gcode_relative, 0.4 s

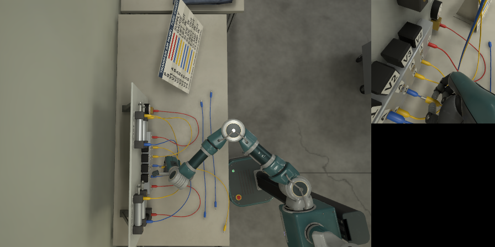R 607 -315 99, 43 29 -86, -20 -89 -40, 1, tips 18 35 106, 18 57 108, 6 45 62, -10 43 56, -20 38 54. Camera 467 -437 1320, -1 -7 -100, -98 18 0

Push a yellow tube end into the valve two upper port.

G91 G1 X5.1 Y0.8 Z0.5 A0.1 B0.1 C0.7 S0.0
